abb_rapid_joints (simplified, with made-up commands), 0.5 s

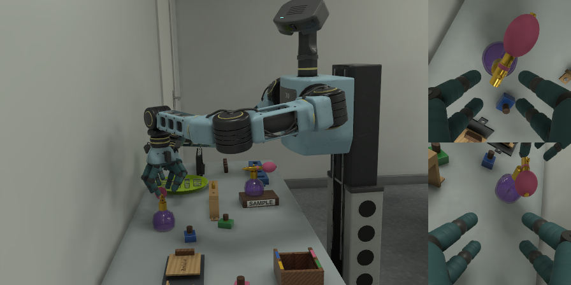R joints 32 36 -30 87 95 -76 -3, 512 -109 103, 4 82 -57, 91 21 36, 47, tips 19 -31 131, 19 32 131, -19 32 131, -19 -31 131. L joints 81 20 -82 78 -99 93 -90, 528 64 137, 0 0 -100, -84 -54 0, 40, tips 18 28 131, 19 -28 131, -19 -28 131, -19 27 131. Torso joints 694. Base. Camera 466 1293 531, -8 -98 -21, -100 9 -4
T_ROB_R: MoveAbsJ [31.6,35.9,-29.8,87.1,94.7,-75.8,-3.2], v10, fine, tool0;
T_ROB_R: g_MoveTo 47.4;
T_ROB_R: Set_thumb [19.0,-31.4,131.1];
T_ROB_R: Set_index [18.6,32.1,131.0];
T_ROB_R: Set_middle [-18.6,31.6,131.1];
T_ROB_R: Set_ring [-18.6,-30.9,131.2];
T_ROB_L: MoveAbsJ [81.5,20.3,-82.1,77.9,-99.1,92.8,-90.4], v10, fine, tool0;
T_ROB_L: g_MoveTo 39.9;
T_ROB_L: Set_thumb [18.5,28.1,130.9];
T_ROB_L: Set_index [18.6,-28.1,130.8];
T_ROB_L: Set_middle [-18.6,-27.6,130.9];
T_ROB_L: Set_ring [-18.6,27.2,130.7];
Set_torso [694.2];
Set_base [0.0,0.0,0.0];

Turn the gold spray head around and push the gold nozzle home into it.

T_ROB_R: MoveAbsJ [27.9,51.4,-30.3,110.5,83.7,-74.2,-16.2], v200, fine, tool0;
T_ROB_R: g_MoveTo 47.0;
T_ROB_R: Set_thumb [19.0,-31.2,131.1];
T_ROB_R: Set_index [18.6,31.9,130.8];
T_ROB_R: Set_middle [-18.6,31.7,131.0];
T_ROB_R: Set_ring [-18.6,-30.6,131.6];
T_ROB_L: MoveAbsJ [79.8,19.3,-79.6,78.0,-101.1,94.6,-30.2], v20, fine, tool0;
T_ROB_L: g_MoveTo 40.1;
T_ROB_L: Set_thumb [18.5,28.2,130.8];
T_ROB_L: Set_index [18.6,-28.2,130.9];
T_ROB_L: Set_middle [-18.6,-27.4,130.6];
T_ROB_L: Set_ring [-18.6,27.6,130.7];
Set_base [-0.1,-0.1,0.0];
